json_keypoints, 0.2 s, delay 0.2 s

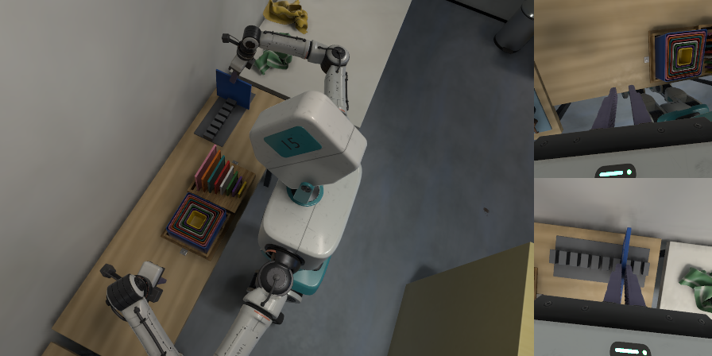R 505 -478 1022, 25 -1 -97, -5 -100 0, 7. L 345 365 1088, 0 -21 -98, 0 -98 21, 24. Base. Camera 94 427 2172, 9 -43 -90, -91 -39 10
{"right": {"points": [474.4, -476.3, 1138.3, 505.6, -464.2, 1022.3, 504.2, -491.3, 1022.3]}, "left": {"points": [344.6, 390.5, 1205.2, 344.7, 343.6, 1092.5, 344.7, 387.1, 1083.2]}, "base": [0.0, 0.0, 0.000]}

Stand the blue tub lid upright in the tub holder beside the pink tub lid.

{"right": {"points": [474.0, -476.6, 1169.3, 505.2, -468.0, 1053.3, 504.2, -488.0, 1053.3]}, "left": {"points": [344.4, 390.6, 1205.4, 344.5, 343.7, 1092.7, 344.5, 387.2, 1083.4]}}
